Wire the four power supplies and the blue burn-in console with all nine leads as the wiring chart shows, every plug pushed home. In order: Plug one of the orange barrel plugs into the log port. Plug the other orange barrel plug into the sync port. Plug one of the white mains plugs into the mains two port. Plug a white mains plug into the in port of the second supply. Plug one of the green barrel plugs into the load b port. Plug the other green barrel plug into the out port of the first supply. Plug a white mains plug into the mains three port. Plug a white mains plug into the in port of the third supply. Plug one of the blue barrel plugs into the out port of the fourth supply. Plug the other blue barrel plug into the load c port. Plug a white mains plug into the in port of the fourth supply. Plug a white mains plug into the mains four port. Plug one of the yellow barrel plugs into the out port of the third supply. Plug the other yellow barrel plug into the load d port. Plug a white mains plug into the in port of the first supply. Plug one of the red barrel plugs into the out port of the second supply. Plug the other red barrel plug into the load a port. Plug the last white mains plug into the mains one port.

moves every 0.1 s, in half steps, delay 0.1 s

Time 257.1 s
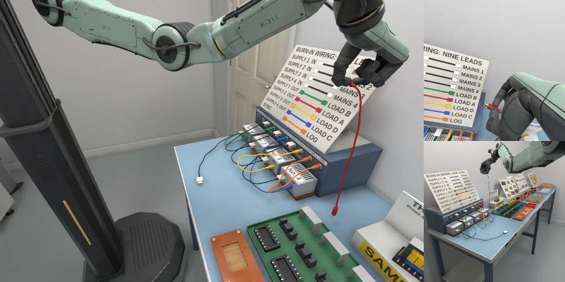C532 R582540370500595530600500502000t523542628i525566631m508554575r487552566e480516385

R500458503e501458502
R501456502e501456502
R499458498e500458500
R499456498e500456500
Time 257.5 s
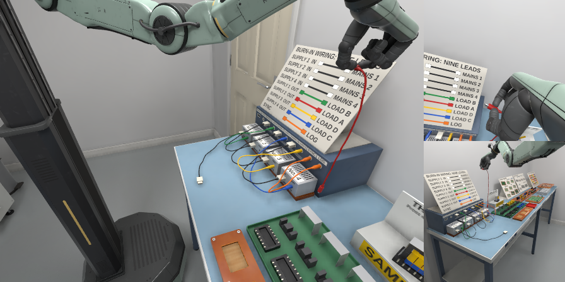C532 R582531371500595530600500502000t523542628i525566631m508554575r487552566e480507385

R499454498e500456500
R500456503e501458502
R500464500e500460500
R501472502e498464501
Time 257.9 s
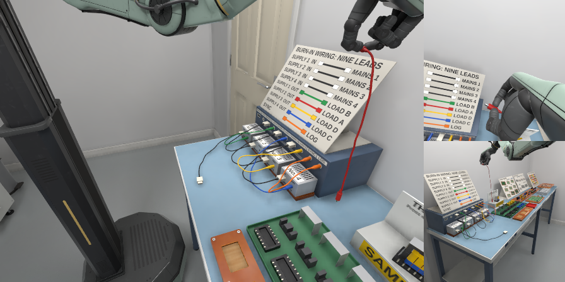C532 R582521370500595530600500502000t523542628i525566631m508554575r487552566e480497385

R498480501e500478503
R498488501
R499496498
hold
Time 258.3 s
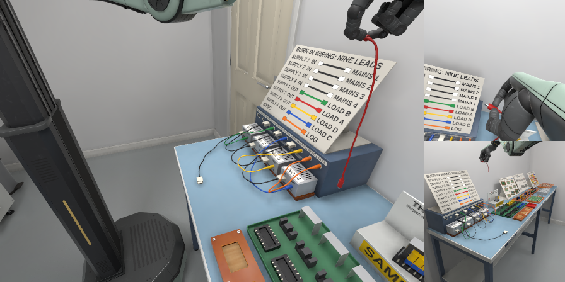C532 R582517371500595530600500502000t523542628i525566631m508554575r487552566e480492385

hold
R500498503
R500498500
R500498500
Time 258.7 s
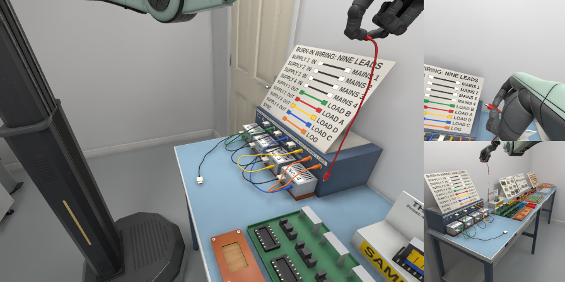C532 R582517370500595530600500502000t523542628i525566631m508554575r487552566e480492385

hold
R500498503
R500498500
hold
